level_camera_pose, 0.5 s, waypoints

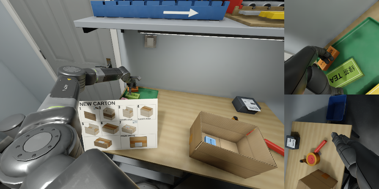R 715 338 -6, -41 38 83, 69 72 1, 30, tips 55 104 74, 27 144 97, 4 153 102, -18 145 97, -40 122 85. L -82 565 674, -2 100 -9, -28 -9 -96, 71, tips 15 -4 124, 24 -90 125, 6 -90 125, -10 -40 66, -22 -39 59. Base. Head 37 42. Camera 662, 0 67 74, 100 0 0
R679585248459538583569572501030t500500500i500500500m500500500r500500500l500500500 L479641419498600491472491404071t500500500i500500500m500500500r500500500l500500500 B500500500 E500500

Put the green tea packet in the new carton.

R679585249459538583569572501029r500499500l500499501 L480658418498600491472491405071m500501500 E499500
